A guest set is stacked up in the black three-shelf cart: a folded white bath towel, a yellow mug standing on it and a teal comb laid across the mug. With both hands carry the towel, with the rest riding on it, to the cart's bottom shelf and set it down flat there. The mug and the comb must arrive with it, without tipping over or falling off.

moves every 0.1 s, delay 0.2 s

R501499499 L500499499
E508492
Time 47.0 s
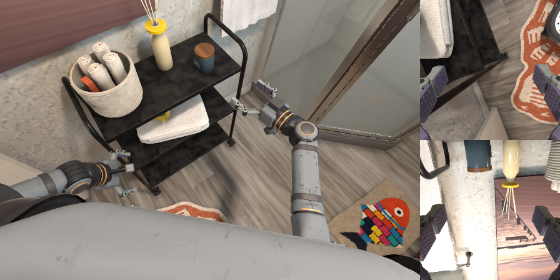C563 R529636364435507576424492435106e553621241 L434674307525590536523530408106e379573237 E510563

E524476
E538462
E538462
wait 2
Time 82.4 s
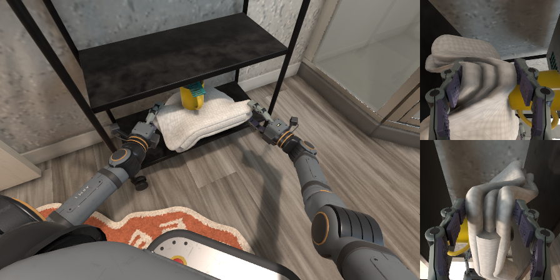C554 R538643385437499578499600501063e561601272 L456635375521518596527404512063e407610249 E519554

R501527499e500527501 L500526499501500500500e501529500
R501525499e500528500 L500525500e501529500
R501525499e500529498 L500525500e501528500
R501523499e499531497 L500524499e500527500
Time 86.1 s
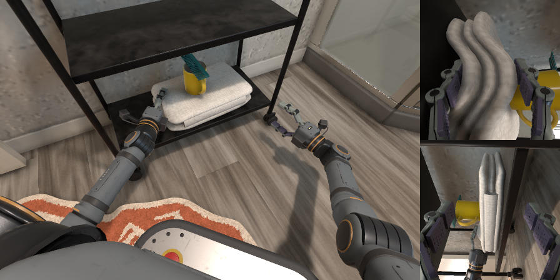C554 R561640380438500578500600500090e572603268 L458634391513518598526405514063e421618260 E519554

hold
L500500500
hold
L499499498
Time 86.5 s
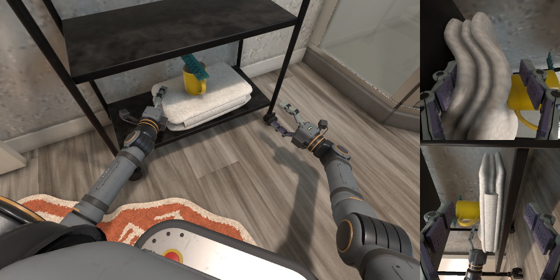C554 R561640380438500578500600500090e572603268 L458633391513517598526404514077e421618260 E519554

L496498494
L493497488
L490496483
L487497480500500500503
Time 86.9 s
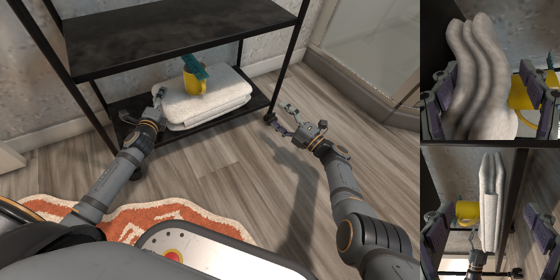C554 R561640380438500578500600500090e572603268 L458633390513517598525404514077e421618260 E519554

L486496478
L493496473499502500500
L508497465496508501500
L524499455493513502500
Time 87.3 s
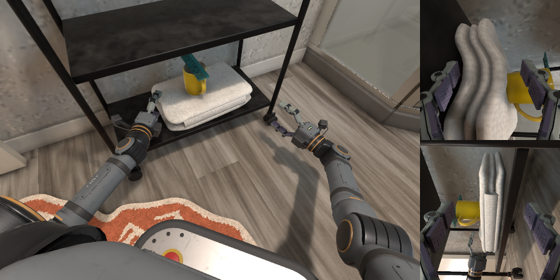C554 R561640380438500578500600500090e572603268 L453633384513518598525404514080e413614255 E519554

L533500446493515502500
L537500440493514502500
L538500437494513502500
L537499438495512502500
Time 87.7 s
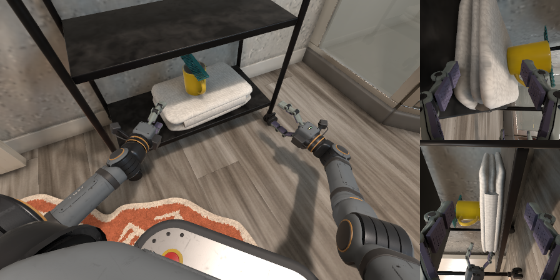C554 R561640380438500578500600500090e572603268 L460633369525524594529406517080e404608249 E519554

L534499441496510501500
L529499449497508501500
L523500458497507501500
L517499471
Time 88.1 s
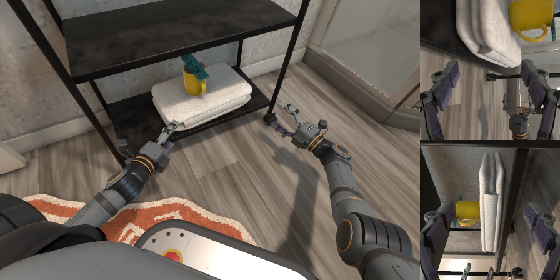C554 R561640380438500578500600500090e572603268 L472633349535530589533407518080e405606235 E519554

L510499483
hold
hold
hold
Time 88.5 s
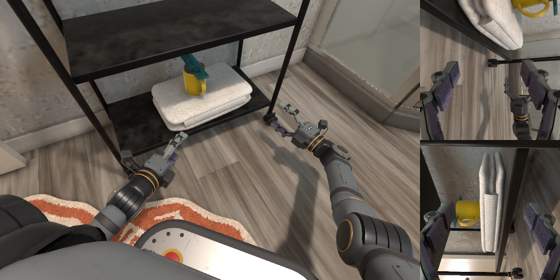C554 R561640380438500578500600500090e572603268 L477633340538532586535408519080e413606222 E519554

hold
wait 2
L500500499
hold
hold
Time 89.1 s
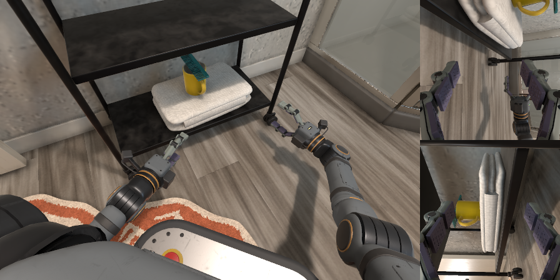C554 R561640380438500578500600500090e572603268 L477633339539532586535408519080e413606222 E519554

hold
hold
hold
hold
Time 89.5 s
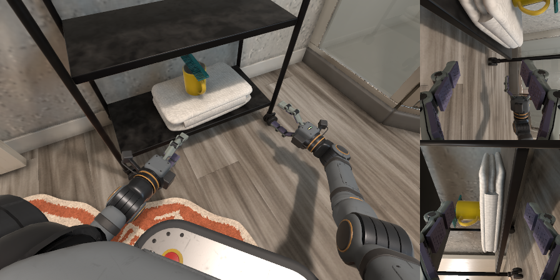C554 R561640380438500578500600500090e572603268 L477633339539532586535408519080e413606221 E519554

hold
hold
hold
hold
